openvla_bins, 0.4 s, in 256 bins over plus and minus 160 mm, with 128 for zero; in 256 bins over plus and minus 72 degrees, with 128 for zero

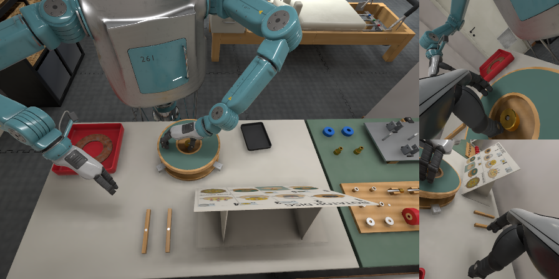R -316 116 624, -4 56 83, 84 46 -28, 84, tips 15 -3 124, 21 93 128, 4 98 125. L -111 21 757, -26 55 80, 96 9 25, 65, tips 8 -6 124, 24 -86 125, 6 -86 125. Base. Camera 736, 3 -56 -83

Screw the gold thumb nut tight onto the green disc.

128 128 128 128 128 128 223 128 128 128 128 128 128 128 128 128 116 121 132 128 128 128 160 132 126 128 128 128 128 128 128 128 128 128 128
